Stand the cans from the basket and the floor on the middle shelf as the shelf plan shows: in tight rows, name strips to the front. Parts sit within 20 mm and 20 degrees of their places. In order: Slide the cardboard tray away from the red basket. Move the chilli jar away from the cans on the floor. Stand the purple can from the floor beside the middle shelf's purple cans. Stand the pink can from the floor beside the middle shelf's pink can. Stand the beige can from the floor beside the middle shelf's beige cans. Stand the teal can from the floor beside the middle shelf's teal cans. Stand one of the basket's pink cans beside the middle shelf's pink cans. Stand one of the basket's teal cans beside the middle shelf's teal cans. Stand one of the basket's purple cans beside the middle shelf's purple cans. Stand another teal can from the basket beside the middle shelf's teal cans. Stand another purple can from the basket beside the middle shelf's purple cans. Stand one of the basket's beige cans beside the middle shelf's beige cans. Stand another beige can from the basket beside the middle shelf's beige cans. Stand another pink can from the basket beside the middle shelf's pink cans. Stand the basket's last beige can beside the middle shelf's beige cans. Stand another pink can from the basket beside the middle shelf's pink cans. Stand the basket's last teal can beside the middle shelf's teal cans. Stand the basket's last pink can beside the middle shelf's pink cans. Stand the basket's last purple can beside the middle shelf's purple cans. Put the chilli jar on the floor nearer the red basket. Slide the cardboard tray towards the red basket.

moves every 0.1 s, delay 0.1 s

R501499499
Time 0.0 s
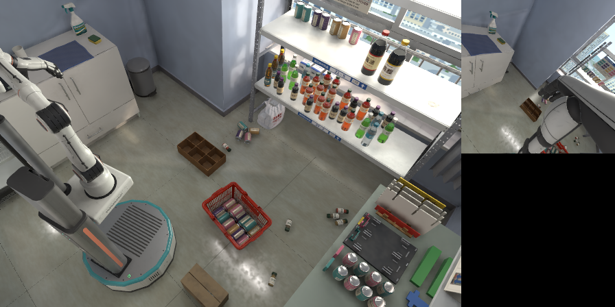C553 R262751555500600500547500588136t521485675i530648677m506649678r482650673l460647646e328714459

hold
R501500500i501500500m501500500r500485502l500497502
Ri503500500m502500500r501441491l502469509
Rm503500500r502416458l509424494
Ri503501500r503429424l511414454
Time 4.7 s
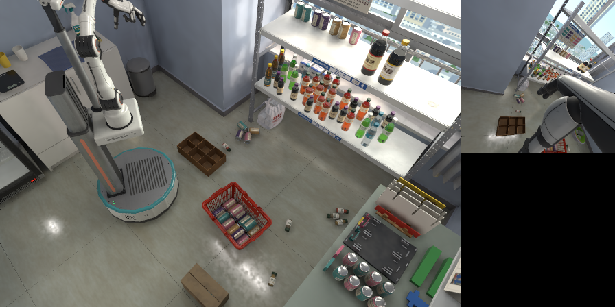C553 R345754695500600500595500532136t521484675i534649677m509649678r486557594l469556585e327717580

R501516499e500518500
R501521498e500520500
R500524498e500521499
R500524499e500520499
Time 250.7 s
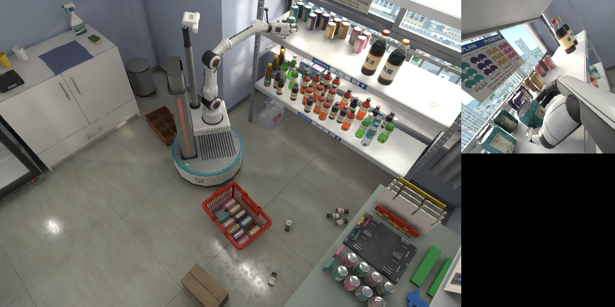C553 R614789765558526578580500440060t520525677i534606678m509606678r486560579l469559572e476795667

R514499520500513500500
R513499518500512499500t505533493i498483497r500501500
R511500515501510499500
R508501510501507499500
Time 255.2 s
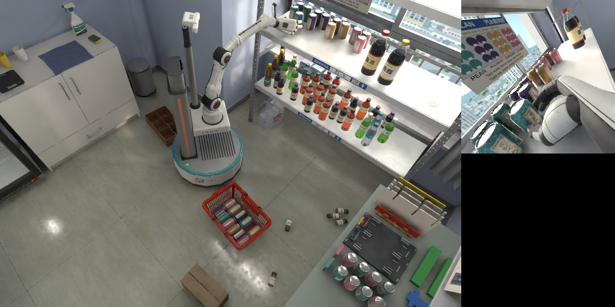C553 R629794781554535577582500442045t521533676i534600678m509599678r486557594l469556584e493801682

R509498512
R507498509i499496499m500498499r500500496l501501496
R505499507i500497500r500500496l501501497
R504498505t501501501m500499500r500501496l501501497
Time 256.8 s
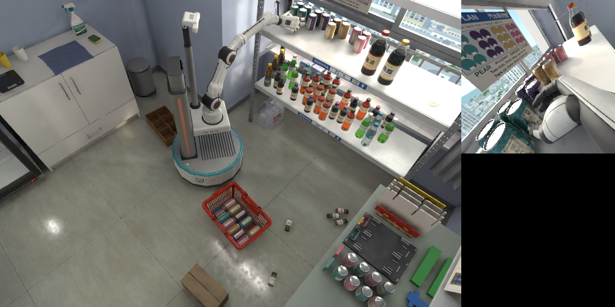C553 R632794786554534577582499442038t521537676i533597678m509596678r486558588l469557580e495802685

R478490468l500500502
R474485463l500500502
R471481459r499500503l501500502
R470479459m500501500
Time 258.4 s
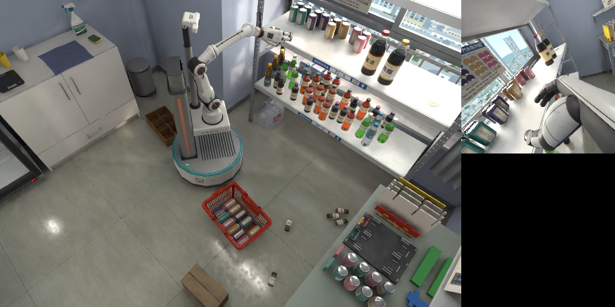C553 R600790724559541569575503434076t521518676i533615678m509616678r486557594l469555584e452797650

R524532466497510506500
R523533465497510506500
R521532464497509506500
R520533463497509507500
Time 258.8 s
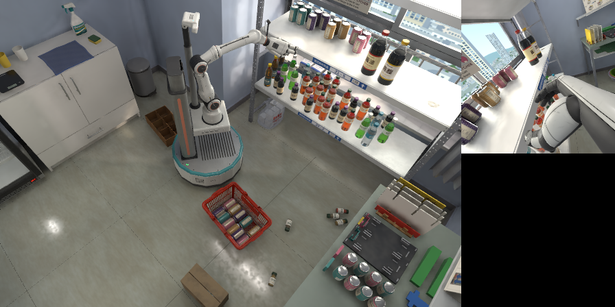C553 R611804709563550559565507425077t521518676i533615678m509616678r486557594l469555584e454796654

R519534462498510507500
R516533462498510506500
R514534461497510507500
R512533462498509507500
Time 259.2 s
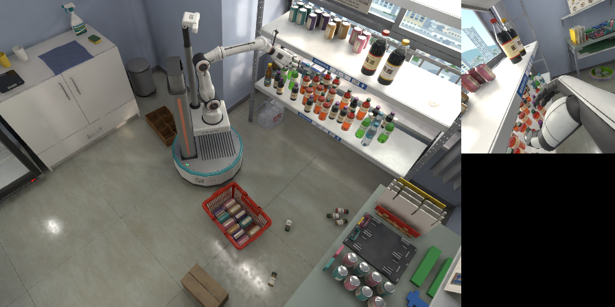C553 R618820692565557550554511417077t521518676i533615678m509616678r486557594l469555584e459795657

R510535460498510507500
R507534461498510507500
R505535461498510507500
R503535460499509507500
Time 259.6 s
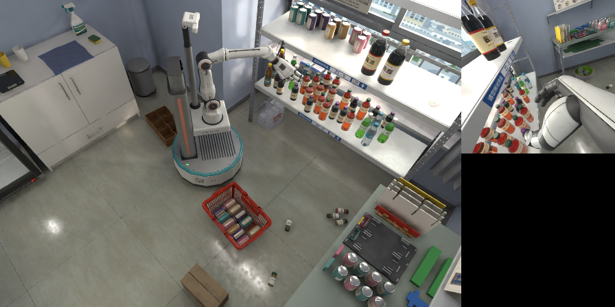C553 R622836674564565540541514410077t521518676i533615678m509616678r486557594l469555584e464795659

R500535460499509507500
R497535462499510507500
R494535465499510507500
R493532468499509507500
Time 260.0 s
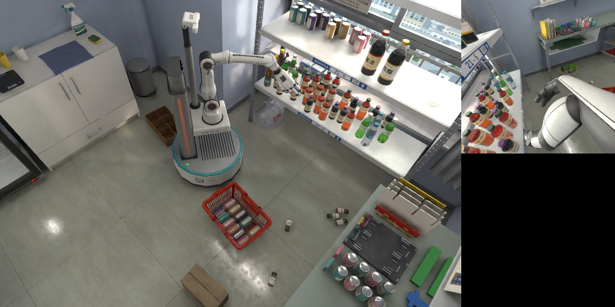C553 R622852656562572531527517405077t521518676i533615678m509616678r486557594l469555584e468794660

R491530471499508507500
R489528475499507506500
R487524481499506506500
R486520486500506505500
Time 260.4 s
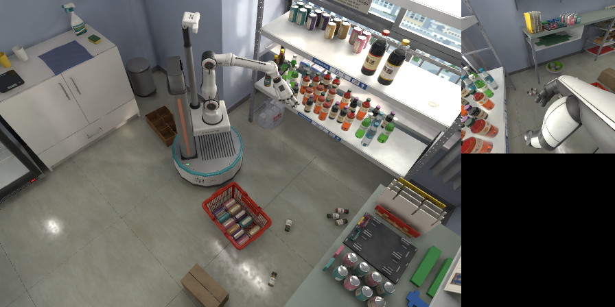C553 R618866644558578524515519403077t521518676i533615678m509616678r486557594l469555584e470794660

R486517491500505504500
R485515495499504504500
R486510501499502503500
R486507505500501502500
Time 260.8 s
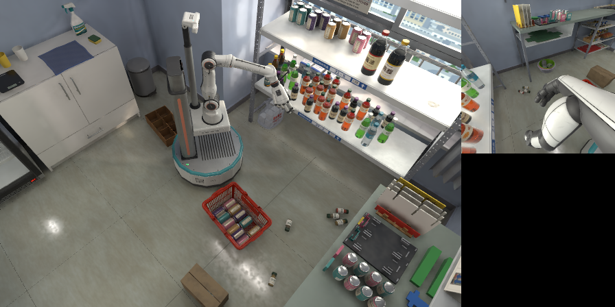C553 R611873640554581520507519402077t521518676i533615678m509616678r486557594l469555584e469794660

R485504507
R485503508500500502500
R486503507
R487504504500501502500
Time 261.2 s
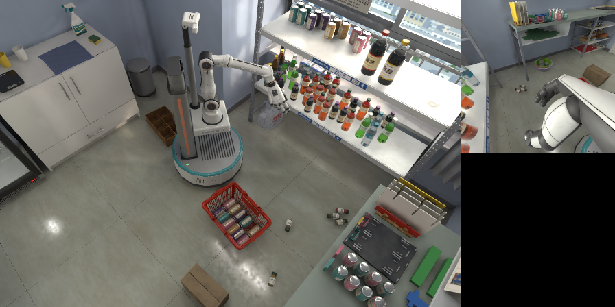C553 R605875644553583520506520402077t521518676i533615678m509616678r486557594l469555584e464795660

R489505500
R493505498500501501500
R496503498500501501500
hold
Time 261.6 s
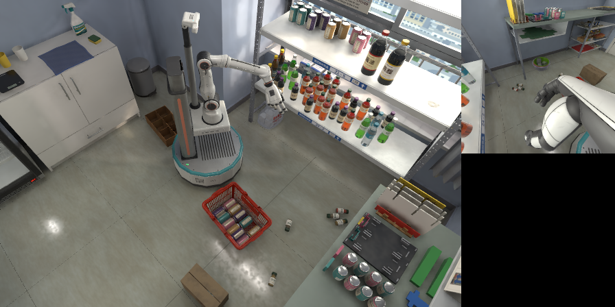C553 R601877644552583519504520402077t521518676i533615678m509616678r486557594l469555584e462795660

hold
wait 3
R500500500
R500500501
hold
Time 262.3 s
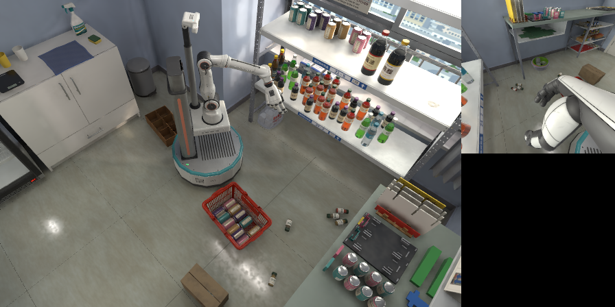C553 R601878644551584519504520402077t521518676i533615678m509616678r486557594l469555584e462795660

hold
hold
B501500499
B503501495
B507503489
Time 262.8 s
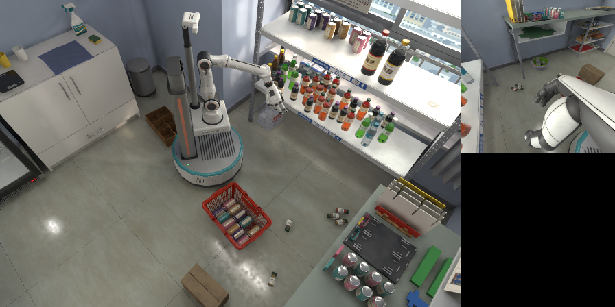C553 R601878643552584518503520402077t521518676i533615678m509616678r486557594l469555584e463795660

B512505482
B516507476
B520508471
B524509465
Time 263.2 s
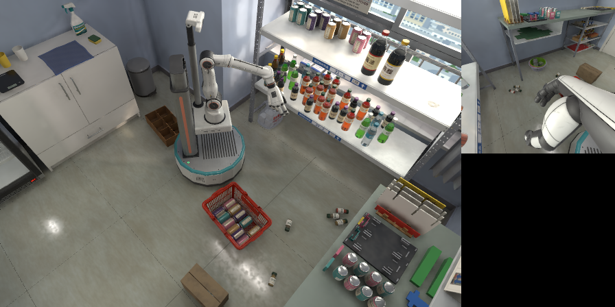C553 R606878637553584515496520402077t521518676i533615678m509616678r486557594l469555584e469795663

B527510460
B530511454
B534512449
B537513444
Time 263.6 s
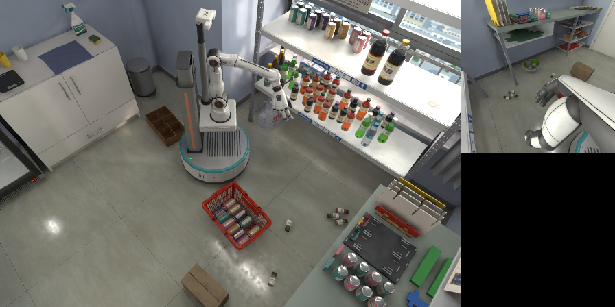C553 R614878623554584507483520403077t521518676i533615678m509616678r486557594l469555584e482795668

B540514441
B544515436
B546516432
B548516428
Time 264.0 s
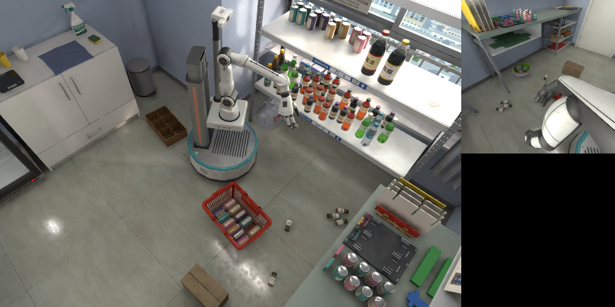C553 R622878602555584497465520409077t521518676i533615678m509616678r486557594l469555584e501795672

B551517424
B552517424
B554518420
R500500499 B555518419
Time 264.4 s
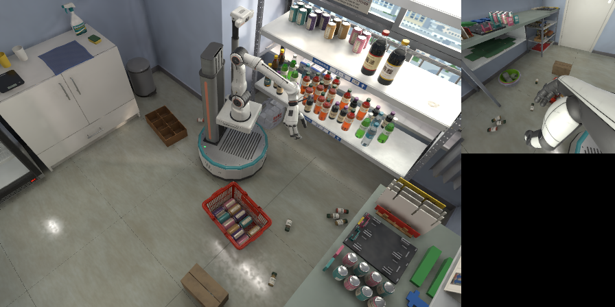C553 R626878575552584484444520419077t521518676i533615678m509616678r486557594l469555584e525795671

B556519416
B556519417
B557519415
B556518417
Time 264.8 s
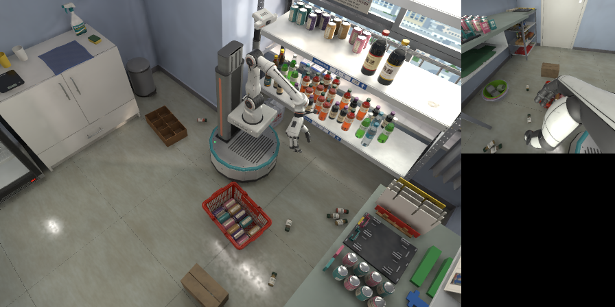C553 R623878545547584471425520436077t521518676i533615678m509616678r486557594l469555584e550795664

B557518415
B557518417
B555518419
B553518420
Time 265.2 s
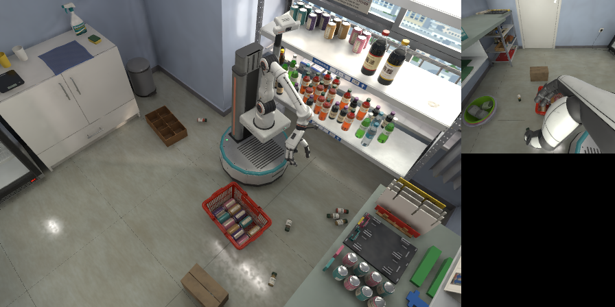C553 R613878517538584460412520457077t521518676i533615678m509616678r486557594l469555584e572795651

B553518421
B551517424
B549516427
B547516431
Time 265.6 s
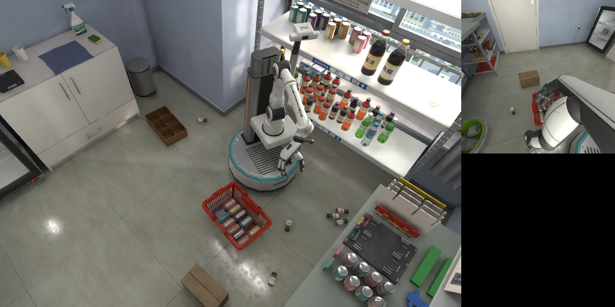C553 R597878495527584453404520479077t521518676i533615678m509616678r486557594l469555584e588795634

B544515436
B541514439
B538514443
B534513448
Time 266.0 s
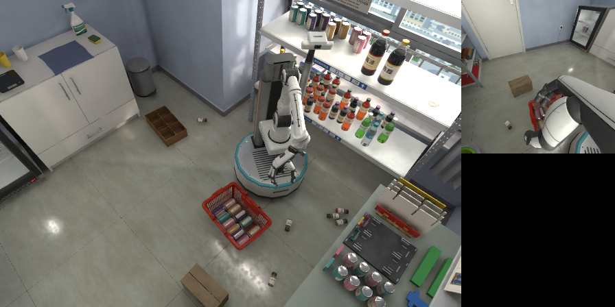C553 R581878480518584448402520498077t521518676i533615678m509616678r486557594l469555584e599795618

B531511453
B528510458
B525509463
B520508469
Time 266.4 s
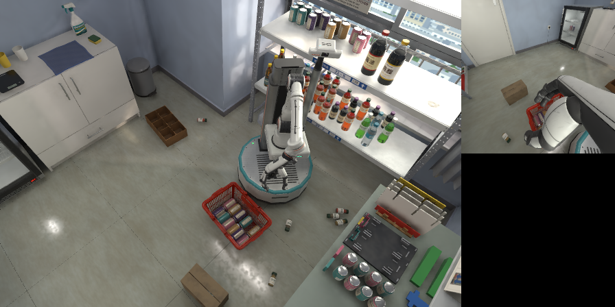C553 R568878472511584446403520510077t521518676i533615678m509616678r486557594l469555584e604795606

B517507474
B513505481
B509503487
B504502493
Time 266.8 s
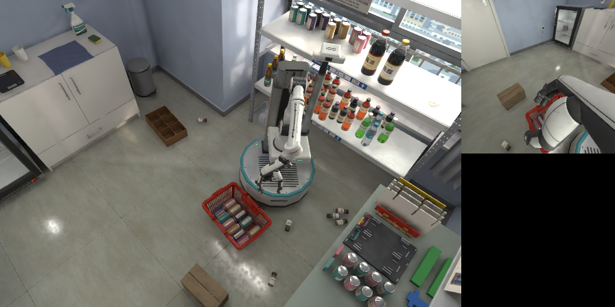C553 R561878468508584446403520517077t521518676i533615678m509616678r486557594l469555584e606795600

hold
hold
hold
hold
R500501500
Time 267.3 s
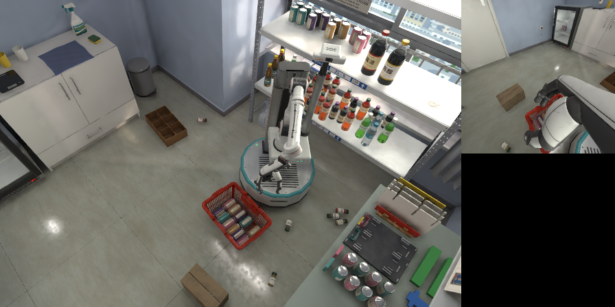C553 R561878468507584446403520517077t521518676i533615678m509616678r486557594l469555584e606795600

R500506500e500507500
R500514501e500515500
R500521501e500520500
R500524500e500520499
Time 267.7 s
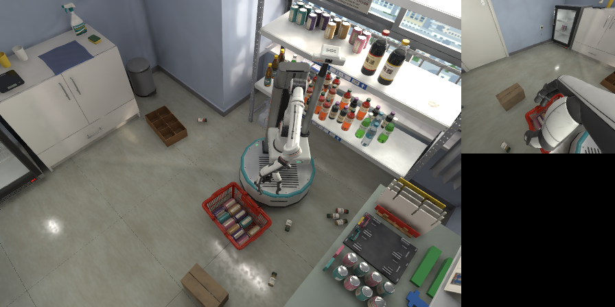C553 R561882468507584446403520517077t521518676i533615678m509616678r486557594l469555584e606800600

R500525500e500520499
R500520500e500520500
R499519500e500520500
R499518500e500520500
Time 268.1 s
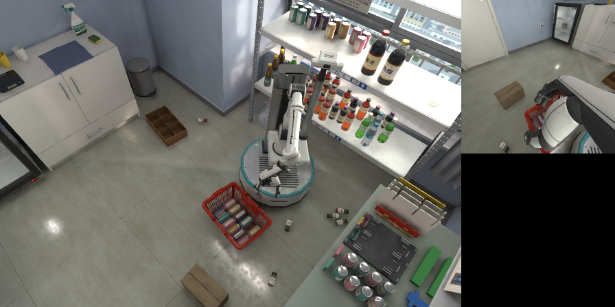C553 R561893468507584446403520517077t521518676i533615678m509616678r486557594l469555584e606809599

R500519501e500520500
R500518501e500520501
R500518500e500520501
R500513500e500520501
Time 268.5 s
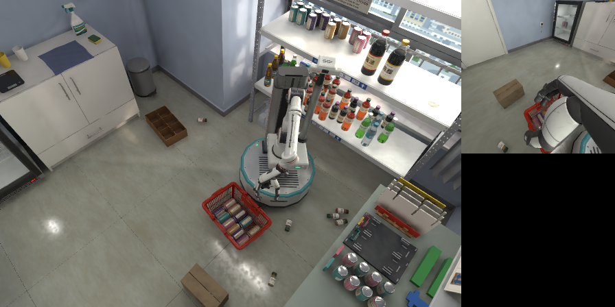C553 R561901468507584446403520517077t521518676i533615678m509616678r486557594l469555584e606818600

Re500512501
hold
hold
hold
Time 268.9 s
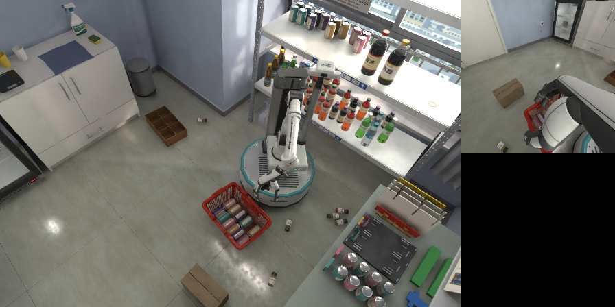C553 R561903468507584446403520517077t521518676i533615678m509616678r486557594l469555584e606821600

hold
R496505497501501500500
R493510494503503499500
R489516491504504499500
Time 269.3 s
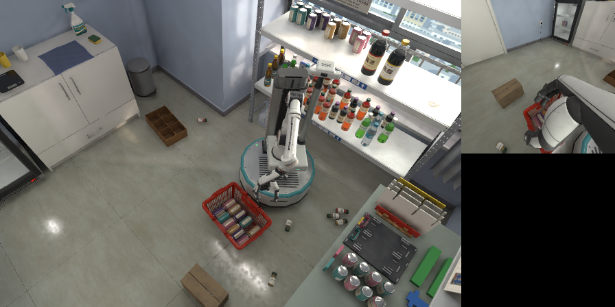C553 R560906467507585447404520520077t521518676i533615678m509616678r486557594l469555584e606821596

R486519490505505500500
R484523491506506499500
R483524493506506499500
R483526494506507500500
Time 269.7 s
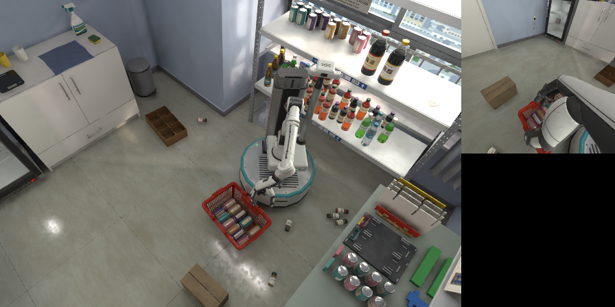C553 R553916463504589455406519529077t521518676i533615678m509616678r486557594l469555584e603821582

R483527495506507500500
R483528497506507500500
R483528498506507500500
R483528499506507500500
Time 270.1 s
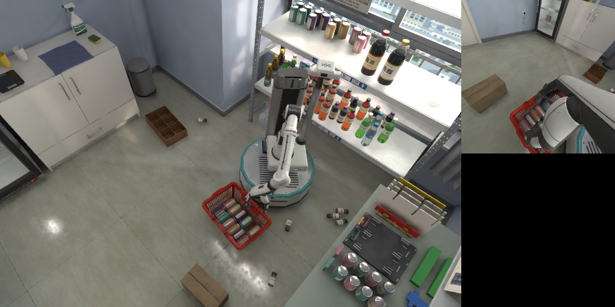C553 R545928462500593463410516541077t521518676i533615678m509616678r486557594l469555584e599824568

R483529500506507500500
R484530502506507500500
R484530503506506500500
R484531504507506500500
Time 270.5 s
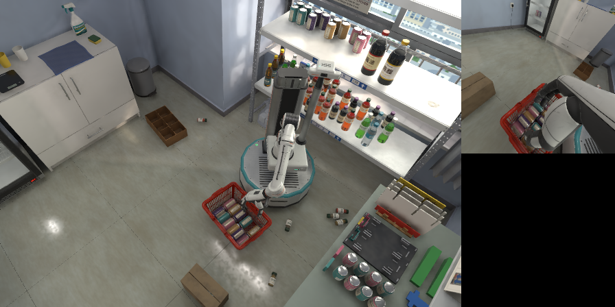C553 R537942463498596473415513551077t521518676i533615678m509616678r486557594l469555584e595830555

R484532504507507500500
R485533505506507500500
R486532506506506500500
R486532506506506501500
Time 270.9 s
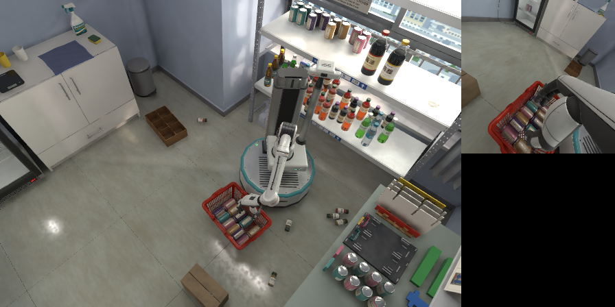C553 R531957466497599483421507560077t521518676i533615678m509616678r486557594l469555584e589837543

R487533506506506501500
R488534506505506500500
R488534507505506500500
R488534507505505501500
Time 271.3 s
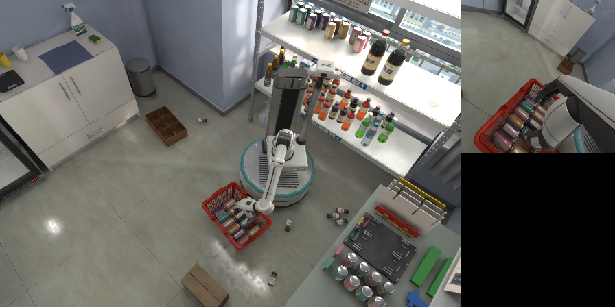C553 R525972469495600493427501568077t521518676i533615678m509616678r486557594l469555584e584848533

R489535506505505501500
R491536506504505500500
R492537505504504500500
R492536504503503501500
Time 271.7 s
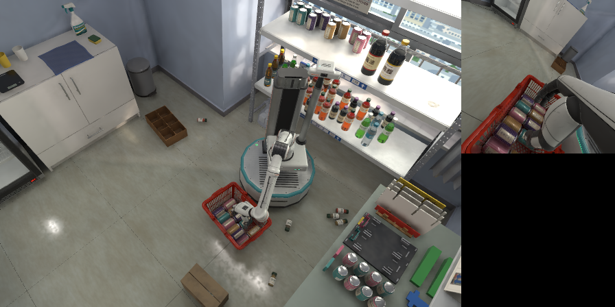C553 R520989471495600501432496573077t521518676i533615678m509616678r486557594l469555584e579860524

R493538504503503501500
R494539502503503500500
R495540500502502500500
R497540499501501501500
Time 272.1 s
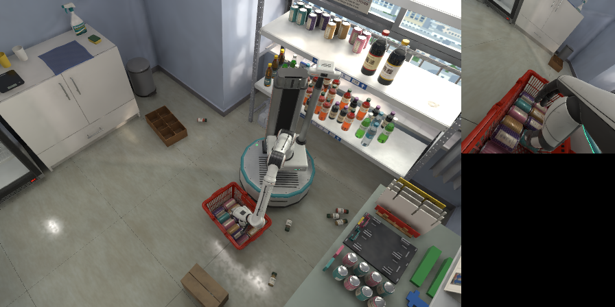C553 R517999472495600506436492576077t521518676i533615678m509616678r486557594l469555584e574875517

R498541498
R499540496
R499538495499500500500
R500530496
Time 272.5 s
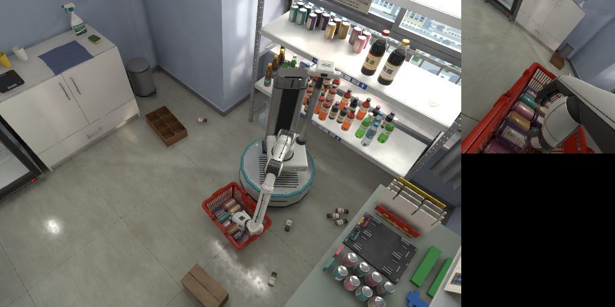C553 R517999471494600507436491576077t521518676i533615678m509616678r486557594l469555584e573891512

R500520498
R500509498
hold
hold
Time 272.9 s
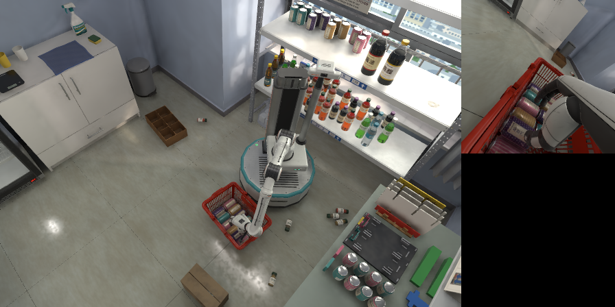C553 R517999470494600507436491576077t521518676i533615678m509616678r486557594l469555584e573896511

hold
hold
hold
R500509500
R500520499
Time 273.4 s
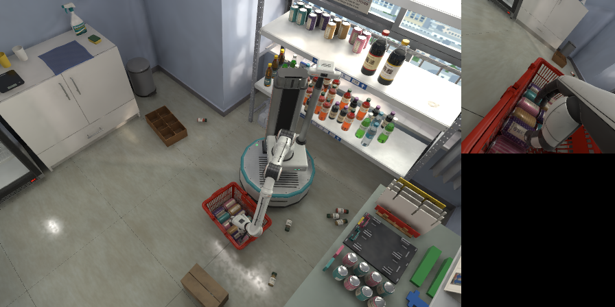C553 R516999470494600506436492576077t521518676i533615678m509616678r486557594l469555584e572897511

R500528498
R499531496
R499530497
R500525498
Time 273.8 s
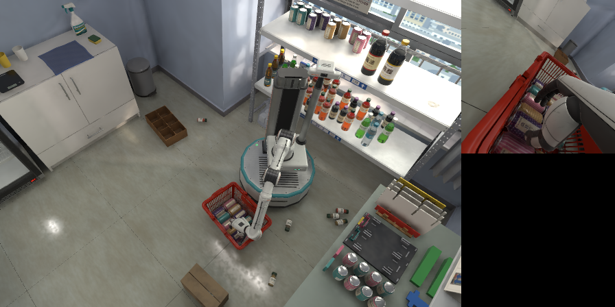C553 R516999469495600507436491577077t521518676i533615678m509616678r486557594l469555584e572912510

R500521499
R500517499
R500514500
R500511500
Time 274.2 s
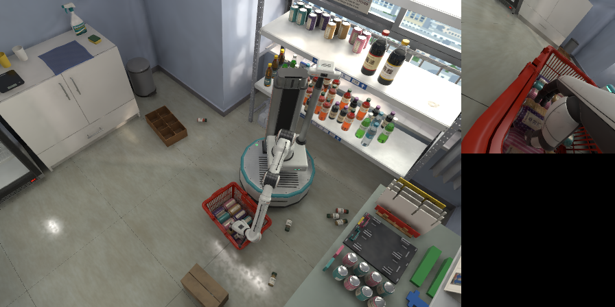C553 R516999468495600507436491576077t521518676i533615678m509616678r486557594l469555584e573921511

R500509500
R499508500
R497506504501500501500
R495506508502500502500
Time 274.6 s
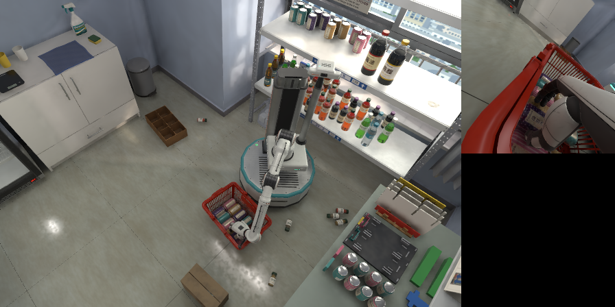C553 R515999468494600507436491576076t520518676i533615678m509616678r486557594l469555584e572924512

R495507509t502499501
R496506509t502499501
R497504509
R497504508501501500500t503502501
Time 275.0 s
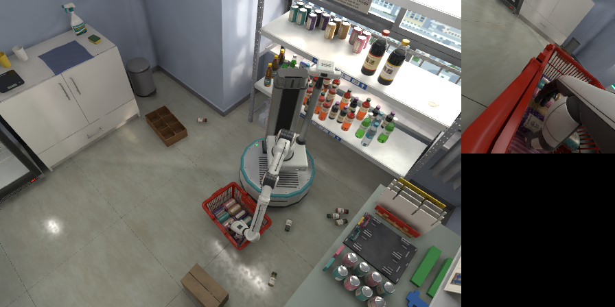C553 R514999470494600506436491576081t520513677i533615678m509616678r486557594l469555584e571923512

R496504509498501497500
R495502510495500494500t503506500
R494501511492500493500t503510500
R493498512490501492500t502513500
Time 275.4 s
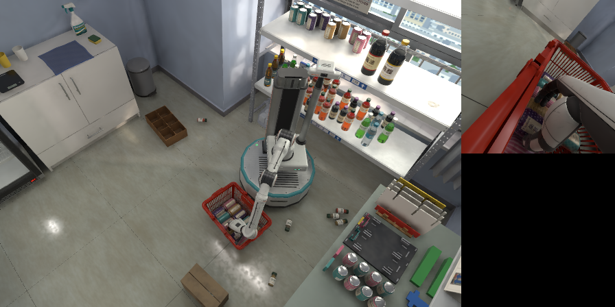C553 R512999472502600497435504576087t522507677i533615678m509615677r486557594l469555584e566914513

R493499512489501490500t502516500
R493501512488501489500t502518500
R494503511489501490500t502520499m500504502
R495505510490500491500t502520499
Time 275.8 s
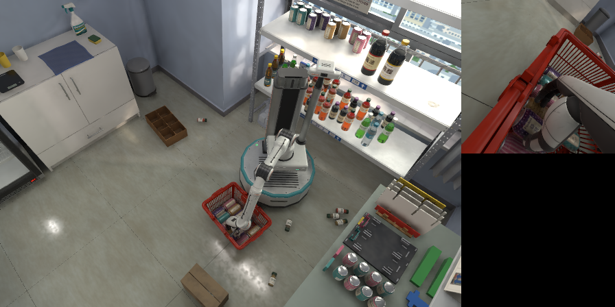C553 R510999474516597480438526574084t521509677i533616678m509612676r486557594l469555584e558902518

R498508507492500493500t503521499i501500500m500507503
R501512504495501494500t504522499m500508503
R503513501496500495500t504522498m500510503
R505514499496500496500t505523498m500511503
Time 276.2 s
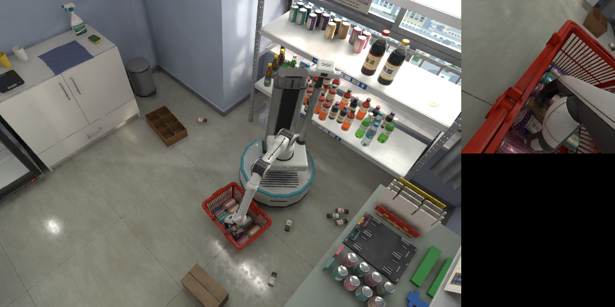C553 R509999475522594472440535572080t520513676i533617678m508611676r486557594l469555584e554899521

R507515497496500496500m500511504
R508515496496500495500t505519499i501500501m501514504
R510515495496499496500t506517500m501515504
R512515493498499497500m501515504
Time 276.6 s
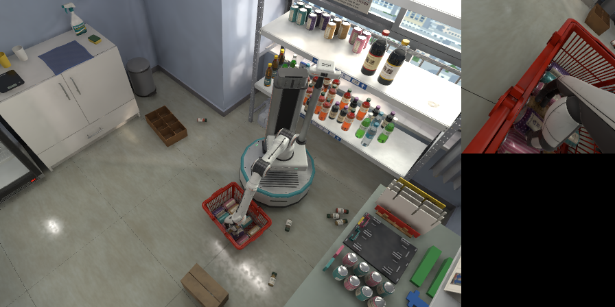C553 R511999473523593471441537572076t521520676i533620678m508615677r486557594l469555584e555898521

R514516490501499499500t505509500i502499500m501517503
R515516489503499502500t504505500m501516503
R514517490504499503500t502501500m501517503
R514517490505499503500t500496500i500496501m501515503
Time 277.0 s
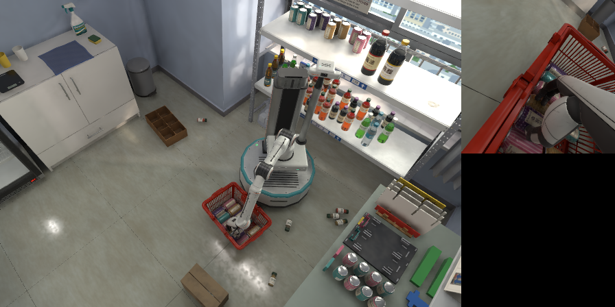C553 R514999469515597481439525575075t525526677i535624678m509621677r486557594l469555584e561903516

R512516492504499503500t499494500i500494501
R511516494503499502500t497503500m501503502
R508515496501499501500t497509500i499492500m500490501
R506514498499500500500t497510500i499490499m500488500
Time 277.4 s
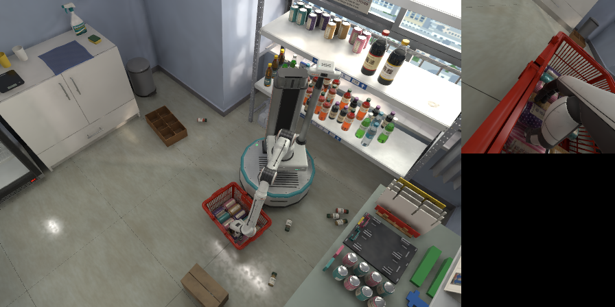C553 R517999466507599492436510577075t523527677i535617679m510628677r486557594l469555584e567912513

R505513498t498502500i499488499
R504512500497500498500t499495500i500488500m500489501
R503510501498500499500i500500501m500489501
R503509501499499499500m500489501
